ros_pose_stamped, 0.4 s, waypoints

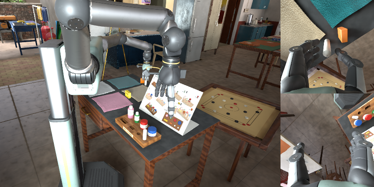R 410 -434 1220, 0 0 -100, 0 100 0, 126, tips 0 -75 145, 23 74 147, 0 74 147, -23 74 147. L 499 662 879, 0 0 -100, 24 97 0, 42, tips 0 31 145, 23 -29 147, 0 -29 147, -23 -29 146. Base. Camera 230 -1044 1565, 11 89 -45, 99 -11 4
right_pose: {position: {x: 0.4100, y: -0.4336, z: 1.2201}, orientation: {x: -0.001, y: -1.000, z: 0.000, w: 0.001}}
right_gripper: {position: 0.1261}
right_thumb: {thumb_x: 0.0000, thumb_y: -0.0753, thumb_z: 0.1451}
right_index: {index_x: 0.0230, index_y: 0.0736, index_z: 0.1467}
right_middle: {middle_x: 0.0000, middle_y: 0.0736, middle_z: 0.1467}
right_ring: {ring_x: -0.0230, ring_y: 0.0736, ring_z: 0.1467}
left_pose: {position: {x: 0.4991, y: 0.6622, z: 0.8788}, orientation: {x: 0.119, y: 0.993, z: 0.002, w: 0.002}}
left_gripper: {position: 0.0421}
left_thumb: {thumb_x: 0.0000, thumb_y: 0.0309, thumb_z: 0.1451}
left_index: {index_x: 0.0230, index_y: -0.0288, index_z: 0.1467}
left_middle: {middle_x: 0.0000, middle_y: -0.0290, middle_z: 0.1469}
left_ring: {ring_x: -0.0230, ring_y: -0.0288, ring_z: 0.1464}
base: {forward: 0.0000, left: 0.0000, turn_left: 0.000}

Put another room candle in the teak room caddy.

right_pose: {position: {x: 0.4100, y: -0.4336, z: 1.2203}, orientation: {x: 0.000, y: -1.000, z: -0.001, w: 0.001}}
left_pose: {position: {x: 0.4987, y: 0.6622, z: 0.8787}, orientation: {x: 0.119, y: 0.993, z: 0.002, w: 0.003}}
left_gripper: {position: 0.0257}
left_thumb: {thumb_x: 0.0000, thumb_y: 0.0217, thumb_z: 0.1451}
left_index: {index_x: 0.0230, index_y: -0.0196, index_z: 0.1467}
left_middle: {middle_x: 0.0000, middle_y: -0.0197, middle_z: 0.1469}
left_ring: {ring_x: -0.0230, ring_y: -0.0207, ring_z: 0.1464}
